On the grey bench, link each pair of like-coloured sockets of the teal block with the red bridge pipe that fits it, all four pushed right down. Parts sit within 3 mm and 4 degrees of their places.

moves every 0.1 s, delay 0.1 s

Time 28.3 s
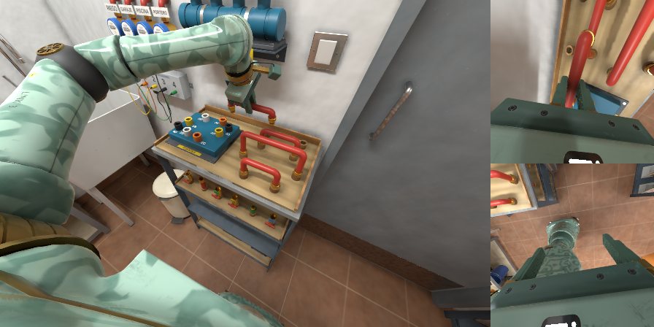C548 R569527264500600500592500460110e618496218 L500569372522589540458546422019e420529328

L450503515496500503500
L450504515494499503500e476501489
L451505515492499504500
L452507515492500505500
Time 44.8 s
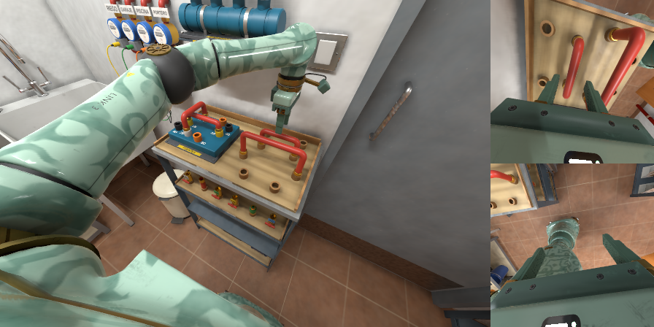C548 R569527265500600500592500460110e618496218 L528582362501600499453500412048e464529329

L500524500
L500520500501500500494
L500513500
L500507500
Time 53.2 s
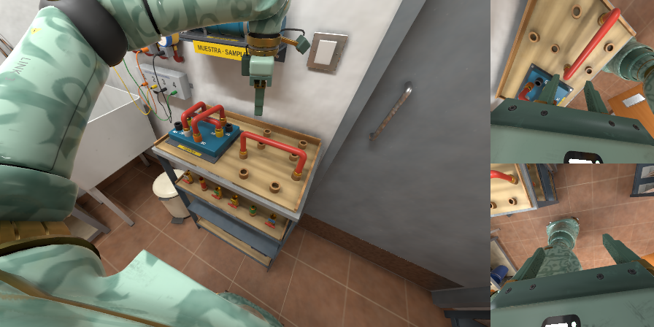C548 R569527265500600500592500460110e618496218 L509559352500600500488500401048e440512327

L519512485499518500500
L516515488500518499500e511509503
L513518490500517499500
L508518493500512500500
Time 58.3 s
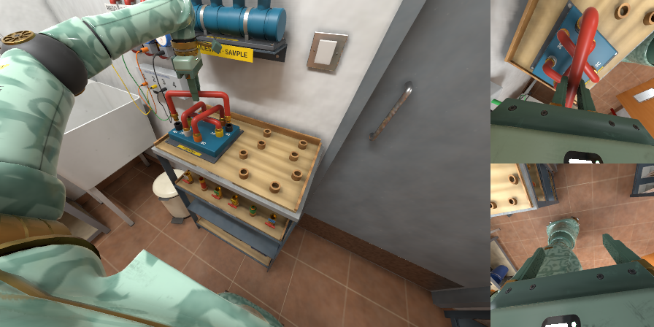C548 R569527265500600500592500460110e618496218 L457567385501600500495500400019e416524326

L500500499
hold
L500499499
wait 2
L500501500500499500500
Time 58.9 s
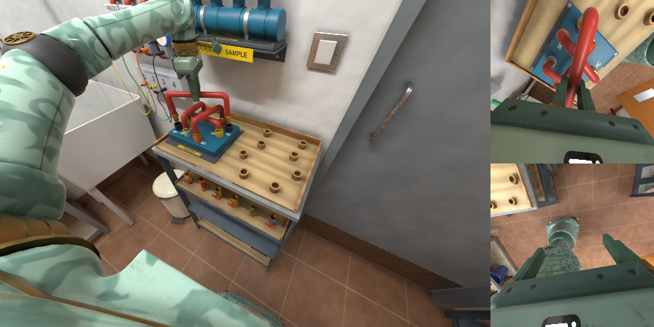C548 R569527265500600500592500460110e618496218 L457567384501600500496500400019e416524326

L500503500
L500505500
L500506500
L500508499
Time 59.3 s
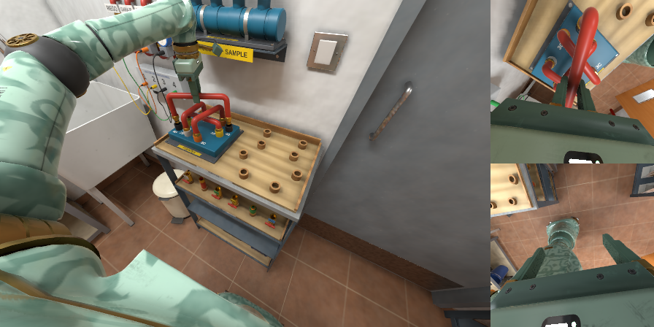C548 R569527265500600500592500460110e618496218 L457569385501600500496500400019e416525326

L499509499
L499510499
L500511500
L500510500
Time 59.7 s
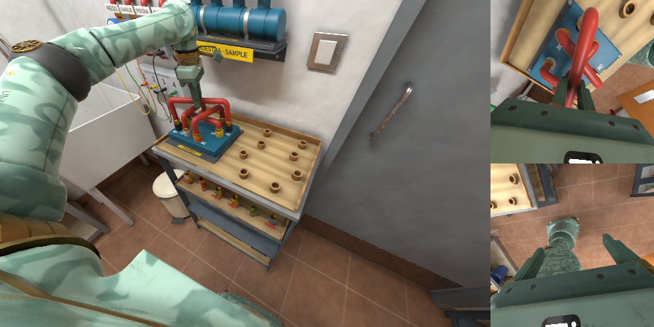C548 R569527265500600500592500460110e618496218 L457574385501600500496500400019e416527326

L500507499
L500503499
hold
hold
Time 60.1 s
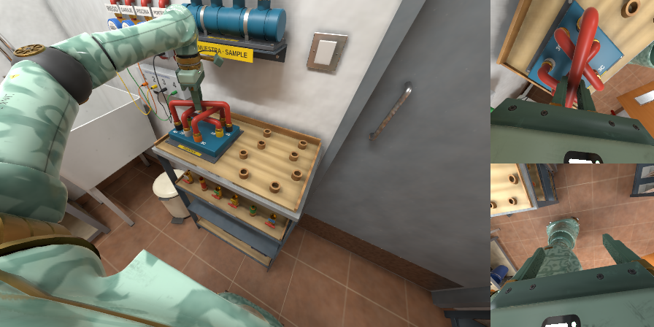C548 R569527265500600500592500460110e618496218 L457575385501600500496500400019e415528326

L500501500
L500500499500500501529
L500499499
hold
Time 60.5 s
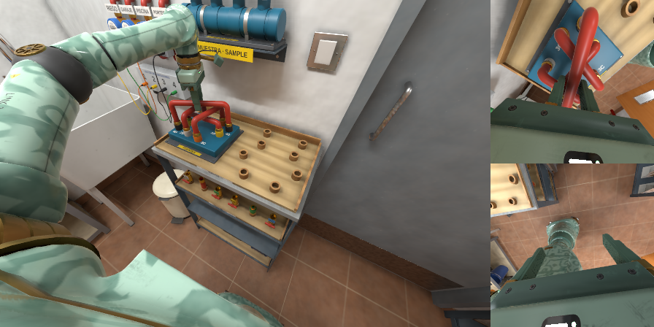C548 R569527265500600500592500460110e618496218 L457576385500600500496500400043e416528326

hold
hold
hold
L500491500
L499480499
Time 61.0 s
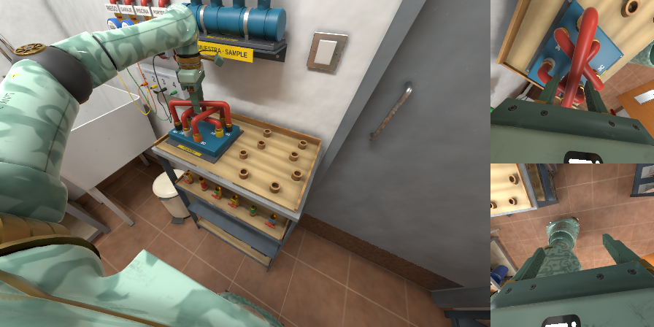C548 R569527265500600500592500460110e618496218 L457575385500600500496500400048e416528326

L498469495
L495463489
L489464480
L484469472
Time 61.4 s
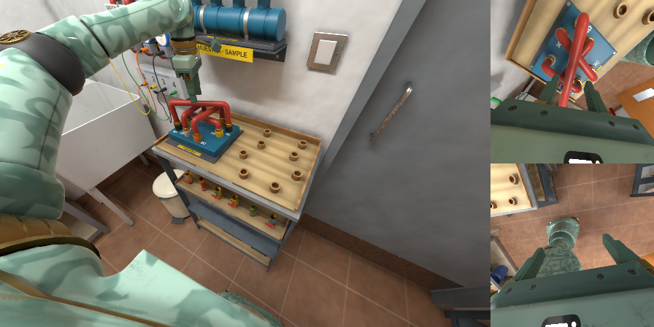C548 R569527265500600500592500460110e618496218 L456564383500600500496500400048e415523325

L481475468
L482481467
L485488472
L489493480
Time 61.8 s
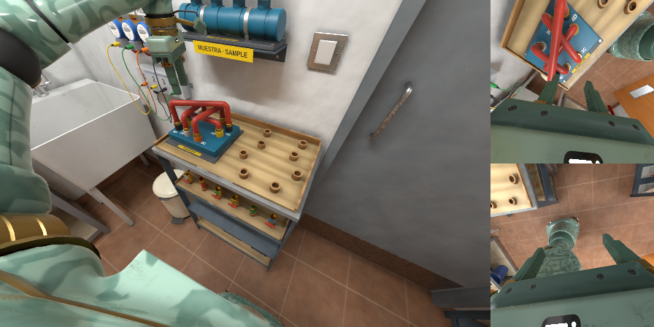C548 R569527265500600500592500460110e618496218 L450553370500600501496501400048e404518318

L494496489
hold
hold
hold
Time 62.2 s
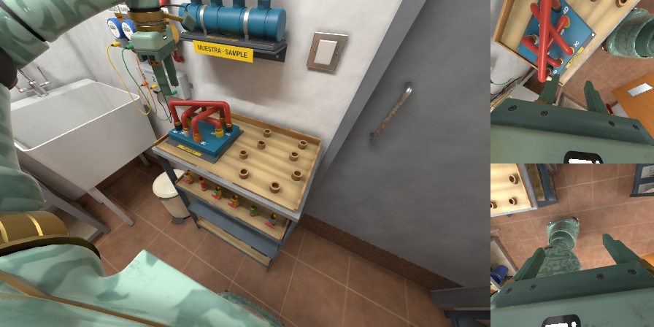C548 R569527265500600500592500460110e618496218 L447551365500600500496500400048e399518315

hold
hold
hold
hold
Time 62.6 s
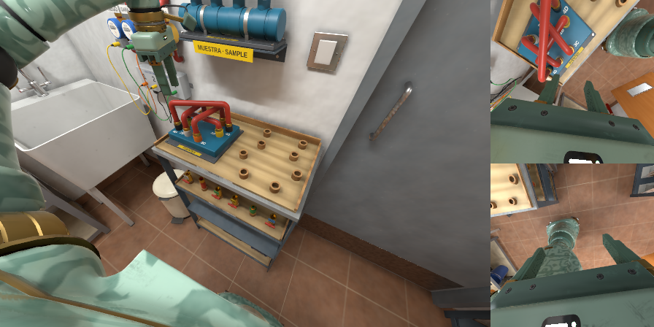C548 R569527265500600500592500460110e618496218 L447551365500600500496500400048e399518315

hold
hold
hold
hold
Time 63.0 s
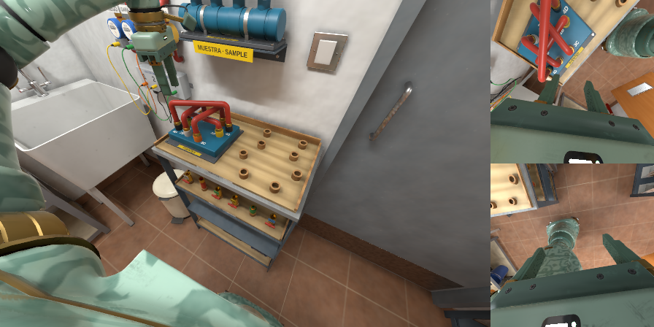C548 R569527265500600500592500460110e618496218 L447551365500600500496500400048e399518315

done
